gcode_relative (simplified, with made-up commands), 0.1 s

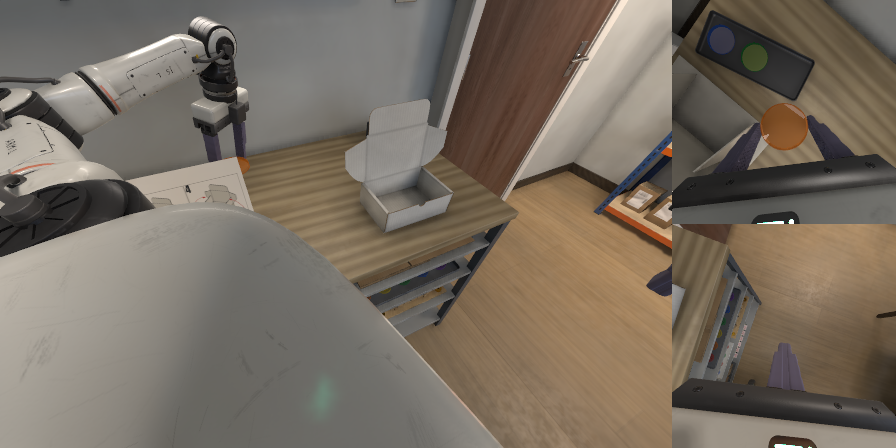R 580 -38 1060, 23 0 -97, -1 -100 0, 0. L 228 672 1002, -13 13 -98, 80 61 -2, 85. Base. Head 54 46. Camera 117 66 1363, 40 57 -72, 81 -58 0

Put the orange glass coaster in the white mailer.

T1 G91 G1 X0.0 Y0.0 Z0.0 A0.0 B0.0 C0.0 S0.1
T2 G91 G1 X16.3 Y-18.6 Z4.5 A0.3 B-0.2 C-3.0 S72.8
